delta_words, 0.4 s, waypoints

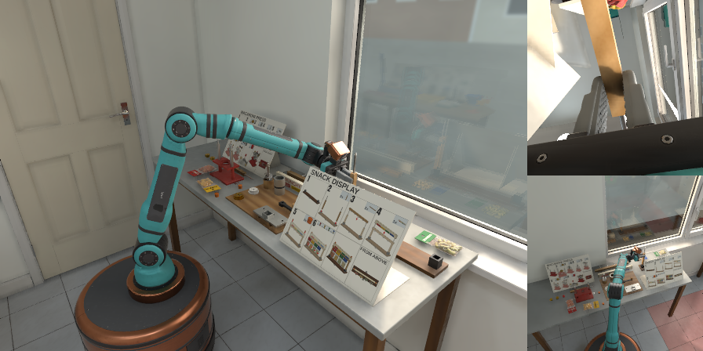R 327 583 1209, 59 17 -79, 80 0 60, 17. Base. Camera 779, -1 42 91, 100 2 0

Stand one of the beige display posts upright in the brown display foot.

R left 2 down 12 near 1 tipleft 1 close 17
